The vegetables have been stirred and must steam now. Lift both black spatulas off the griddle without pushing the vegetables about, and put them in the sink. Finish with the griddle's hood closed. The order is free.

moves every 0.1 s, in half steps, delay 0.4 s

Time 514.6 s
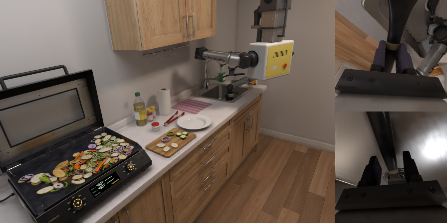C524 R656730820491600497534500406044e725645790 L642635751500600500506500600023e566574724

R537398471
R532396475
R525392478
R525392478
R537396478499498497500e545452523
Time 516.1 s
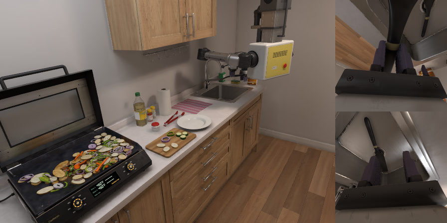C524 R692665802495600499538501408044e774617806 L648642764498600499496501600023e573578732

R550482484 L535558585500480504500e571534548
R523492493499498497500 L531566580501482506500
R508498498 L529576572501484506500
L523586559501488503500
L517596545501490503500
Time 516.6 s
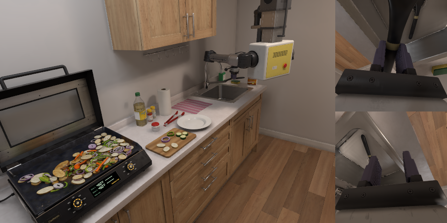C524 R716656794499600500544501410044e798608797 L658656789494600498477501597023e593588750

R500500500 L509604527
L505608515502496501500
L499610506
L497610501
L498610499
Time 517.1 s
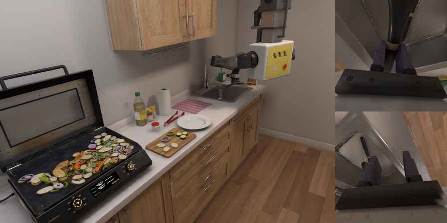C524 R717656794500600500544500410044e798608797 L664679802491600497467500594023e609603756

L498610499
L500606500
L500602500
L500582500
L498562499
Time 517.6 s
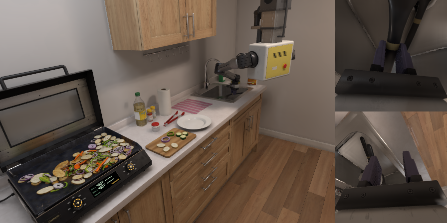C524 R717656794500600500544500410044e798608797 L664707803491600497466500594023e618622753

L497548501
L500542500
L500538500e541522487
L500532500500500500521
L500518500
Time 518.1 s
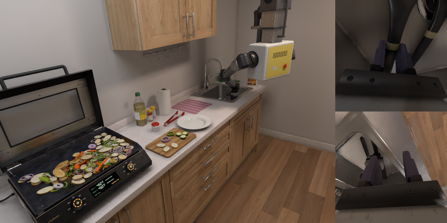C524 R717656794500600500544500410044e798608797 L664727803491600497466500594023e629635749

hold
hold
hold
hold
hold
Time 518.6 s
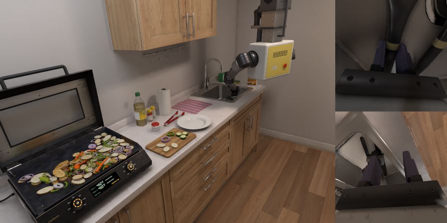C524 R717656794500600500544500410044e798607797 L664734803491600497466500594023e636639747

L499500502
hold
hold
hold
hold
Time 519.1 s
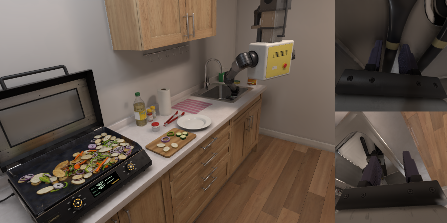C524 R717656794500600500544500410044e798607797 L664734803491600497466500594039e636639747

L501482498
L501458498498502499500
L497428501
L499406502
L500394500
L500388500
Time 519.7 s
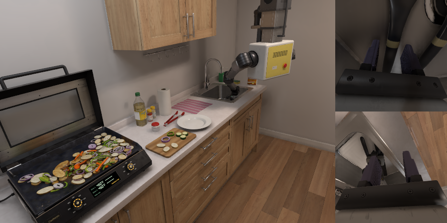C524 R717656794500600500544500410044e798607797 L664730803491600497466500594044e632636748

L500388500
L502388501
L500388500
L497388498502498501500
L483392490506498501500
